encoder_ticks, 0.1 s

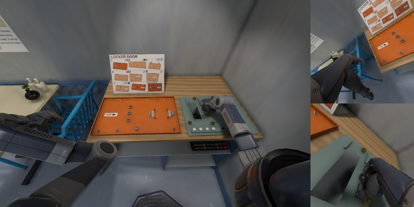R joints 60 47 -58 57 41 -50 -5, 585 -464 5, 1 0 -100, 99 -17 0, 24, tips 16 20 106, 17 74 107, 6 44 75, -10 40 66, -22 39 59. L joints -12 50 55 113 -17 -114 -53, 449 349 222, 0 0 -100, -100 0 0, 96, tips 15 12 123, 21 -106 124, 4 -106 125, -13 -107 122, -28 -104 102. Torso joints 605. Base. Camera 113 -17 666, 67 -13 -73, -19 -98 0
2726,2579,1384,2702,2520,1480,1990,24,16,20,106,17,74,107,6,44,75,-10,40,66,-22,39,59,1915,2618,2674,3337,1857,747,1441,96,15,12,123,21,-106,124,4,-106,125,-13,-107,122,-28,-104,102,605,0,0,2048

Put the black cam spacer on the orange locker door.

2726,2577,1383,2701,2519,1480,1991,24,16,20,106,16,74,108,6,44,75,-10,40,66,-21,39,59,1915,2618,2673,3337,1857,747,1441,96,15,12,123,21,-106,124,4,-106,125,-13,-107,122,-28,-104,102,605,0,0,2048
